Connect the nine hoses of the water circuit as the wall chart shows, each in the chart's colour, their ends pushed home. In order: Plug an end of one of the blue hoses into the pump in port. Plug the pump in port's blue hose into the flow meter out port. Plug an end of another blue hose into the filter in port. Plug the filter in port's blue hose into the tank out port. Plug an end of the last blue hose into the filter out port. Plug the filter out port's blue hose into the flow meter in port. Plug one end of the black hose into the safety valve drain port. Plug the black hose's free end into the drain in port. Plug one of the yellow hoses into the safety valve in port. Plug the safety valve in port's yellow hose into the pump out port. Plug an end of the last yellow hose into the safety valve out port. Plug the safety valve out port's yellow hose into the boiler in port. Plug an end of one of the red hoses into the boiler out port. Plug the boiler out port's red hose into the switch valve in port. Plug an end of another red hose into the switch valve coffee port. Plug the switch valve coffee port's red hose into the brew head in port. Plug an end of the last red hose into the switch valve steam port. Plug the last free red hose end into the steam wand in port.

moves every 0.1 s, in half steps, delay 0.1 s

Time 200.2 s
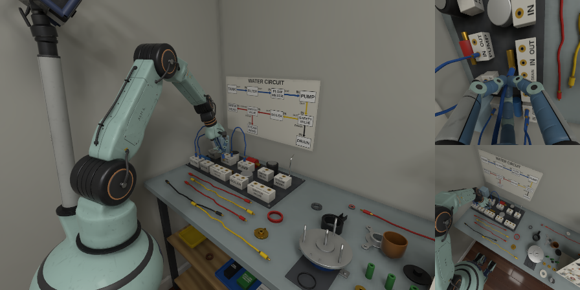C522 R498612512527595515404528498002t500491649i506503647m491506649e452503436

R501500506
hold
hold
R499500512504504501500
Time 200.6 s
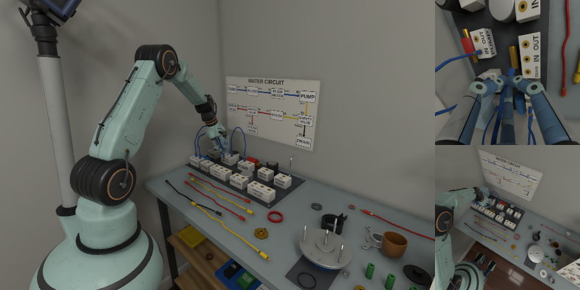C522 R499612513527595516404527499002t500491649i506503647m491506649e452503436

R498500526508506503500
R496500548512510507500
R494498566517514511500
R495500575521516512500
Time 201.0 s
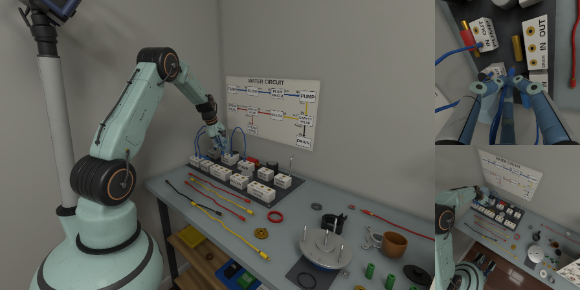C522 R498612521524595521403523507002t500491649i506503647m491506649e453505438

R499502573521516512500
R505506565520516510500t500520489i480489486m523486484
R514510557517514511500t500519490i481490487m522487486
R520514546514510508500t500517491i483491489m520487487
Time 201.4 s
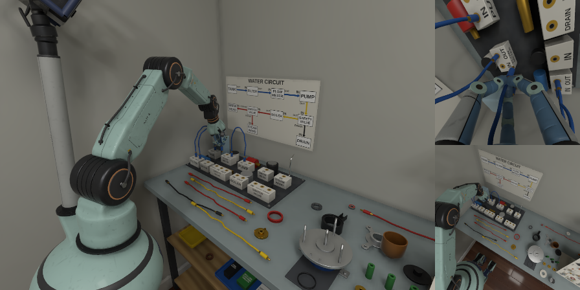C522 R498612536520593532403513522002t500491648i506503647m491506649e454512444

R522516537511508506500
R522516527508506503500
R524516518506502502500
R517512511
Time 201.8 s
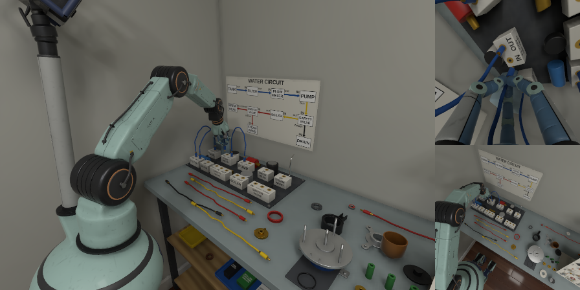C522 R503616544518591537404508528002t500491649i506503647m491507649e458520449

R512508504
Rt500520489i480489486m523485484
Rt500522486i477487482m526484480
Rt500525484i474486479m529482477
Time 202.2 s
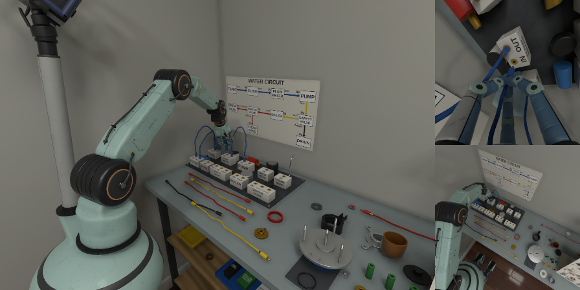C522 R505617545518591538404507527002t500492649i506503647m491507649e459522450

Rt500523486i475486481m528483479
Rt500517490i483491488m520487486
Rt500517491m520487487
hold
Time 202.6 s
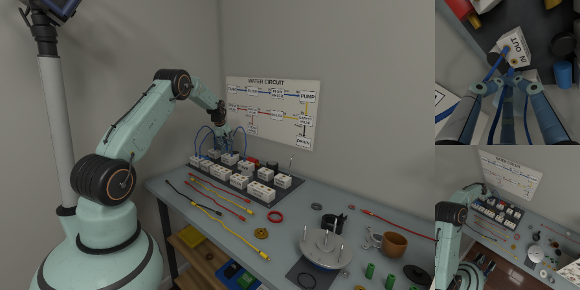C522 R505617545518591538404507527002t500492648i506503647m491507648e459522450

hold
R502506501496502502500t500516491i484491489
R503514502493502502500m519488488
R503516502492500504500
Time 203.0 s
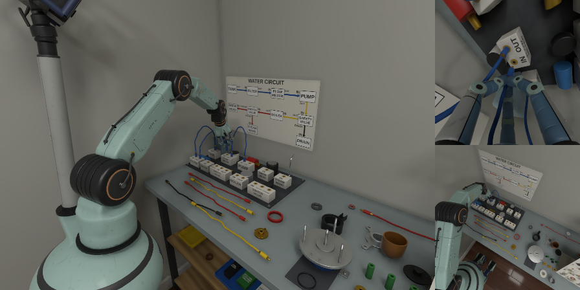C522 R505618545518591537404507528002t500491648i506503647m491507648e460523450

R500514503493500502500
R500510503
R500510503i485492490
R502508504
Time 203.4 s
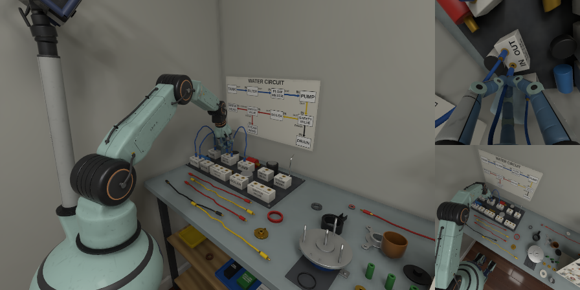C522 R505621545517593533404507528002t500491648i506503647m491507648e460527452

R500508503
R500508503t500513493i487493492m516490491
R500508503t500510495i492496495m511492494
hold
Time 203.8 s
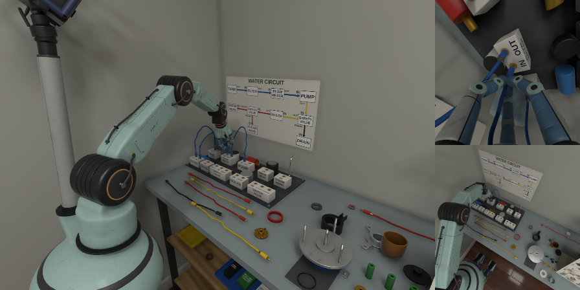C522 R505622546517593533404507528002t500491648i506503647m491506649e460528453

R500508500
Ri491496495m512492493
Rt500512494i490495494m513491492
Ri489494494m514491492
Rt500513493i488494492m515490491
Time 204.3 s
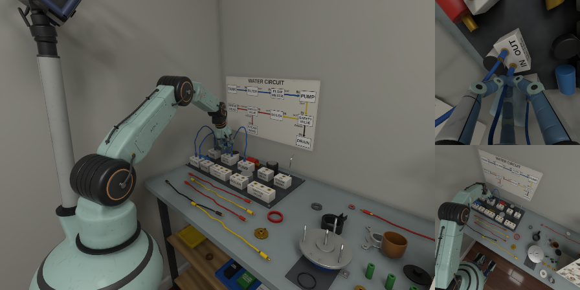C522 R505622546517593534404508528002t500491648i506503647m491507648e460528453

Rt500512494i489494494m514491492
Rt500510495i491496495m512492494
R500510500
R500514500
R500518500
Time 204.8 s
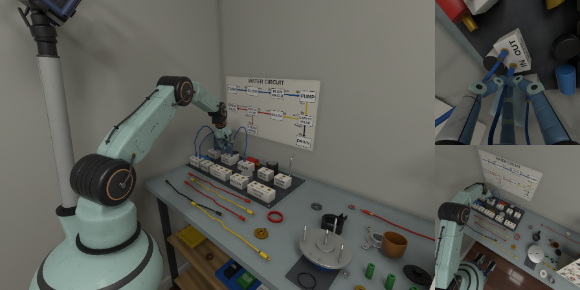C522 R505622546517593534404508528002t500491648i506503647m491507648e460528453

R500520497
hold
hold
hold
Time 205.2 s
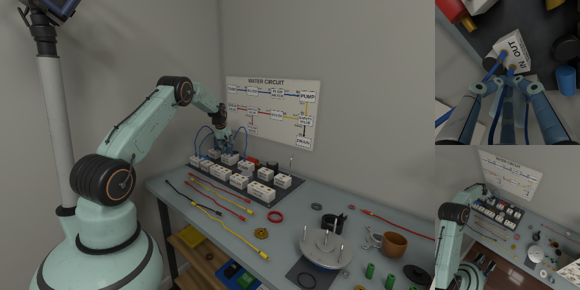C522 R505623546517592534404508528002t500491648i506503647m491507648e460528453

R500520500
R500524500
R500526500
R500528500
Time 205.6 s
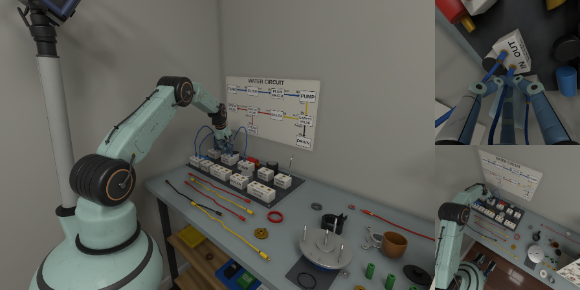C522 R505623546517592534404508528002t500491648i506503647m491507648e460529453

hold
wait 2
R500530500
R501534498
R500536497
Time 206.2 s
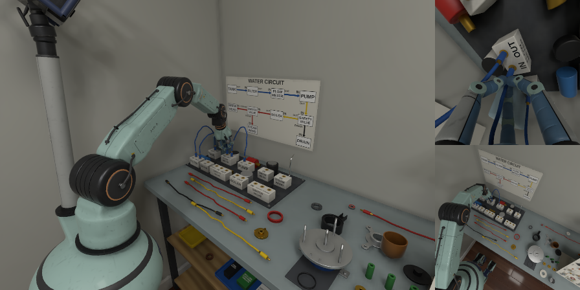C522 R505624546518592535404508528002t500491648i506502647m491507648e460529454

R498538499
R500538500
hold
hold
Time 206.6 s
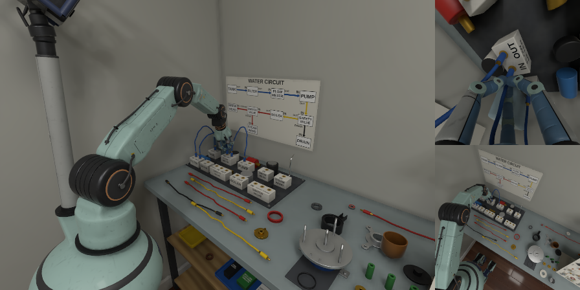C522 R505624546518592535404508528002t500491648i506502647m491507648e461529454

Rm511492494
hold
R500534503
R500538503
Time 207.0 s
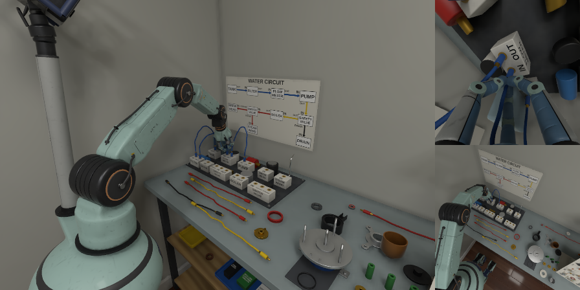C522 R505625546518592534404508528002t500492648i506503647m491507648e461529454

R500540503
R500544503
hold
hold
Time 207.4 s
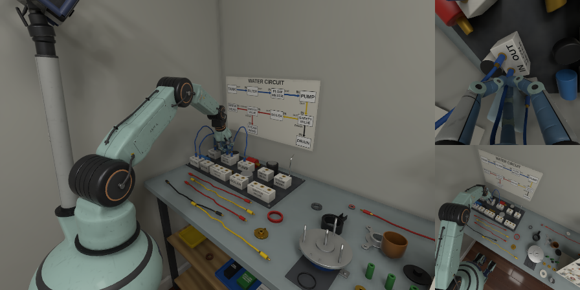C522 R505626545518592535404508528001t500492648i506503646m491507648e461529454

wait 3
R500540503
R500522503
R500504503i492496496
R500502503t500504497i496498497m506494496
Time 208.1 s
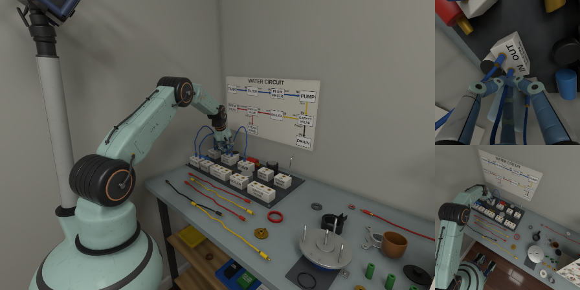C522 R505625545517592534404508528002t500492648i506503647m491507648e461529454

R500506503t500495498i505503499m498499498
Rt500489499i511507500m492503499
Rt500489499i512508501m491504499
Rt500489500i510507501m492504499
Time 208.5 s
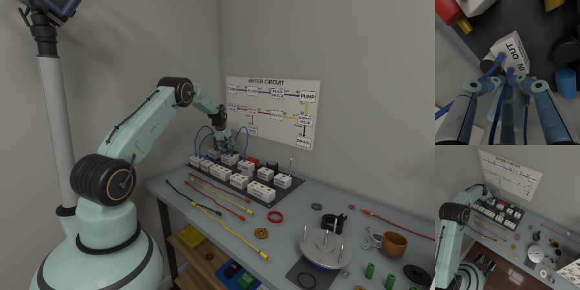C522 R505625546517593533404507528012t500486646i511506646m487508647e461529454

Rt500492500i504503500m494503499
Rt500493501i501501500m496502500
R500498497
R488490480m499500501
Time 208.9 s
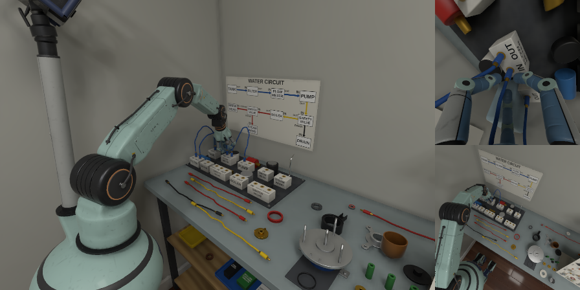C522 R505626546517593533404507528026t500480645i518510646m480511646e460529454

R477484462497498500500t500496502m500500501
R486484446487500497500m501499500
R503490441474500495500t500501501m502499500
R510496442468500495500t500504499
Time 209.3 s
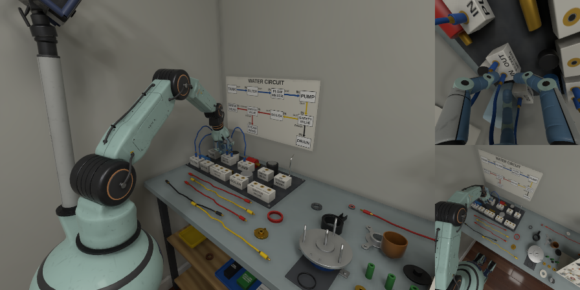C522 R502623537518594528404510527029t500475647i518510646m480511647e459522450

R510496445469500494500t500504499m502499500
R507498465480500497500
R503500487491500498500
Rt500501500
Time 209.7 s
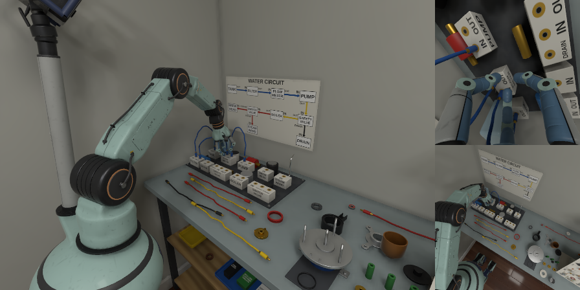C522 R504622527521597511405517524025t500479647i518510646m482510647e458521450

hold
R498498499
R490490490502502501500
R482478478503506502500
